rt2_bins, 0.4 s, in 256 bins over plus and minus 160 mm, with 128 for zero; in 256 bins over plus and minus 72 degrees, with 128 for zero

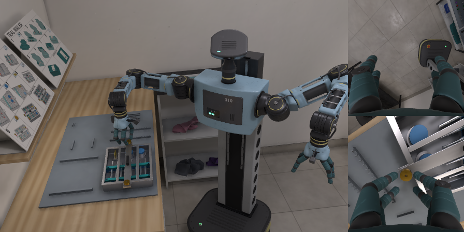R 371 -384 71, 0 0 -100, 98 22 0, 30, tips 18 -23 131, 19 23 131, -19 23 131, -19 -23 131. L 252 440 110, 0 0 -100, 0 -100 0, 112, tips 19 66 131, 19 -66 131, -19 -66 131, -19 66 131. Base. Camera 1334 570 980, -71 -49 -51, -53 84 -6

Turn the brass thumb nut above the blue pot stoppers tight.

0 135 138 128 128 128 219 187 128 128 128 128 128 128 128 128 128 128 128 128 128 128 128 128 128 128 0 128 128 128 128 128 128 128 128 128 128 128 128 128 128 128
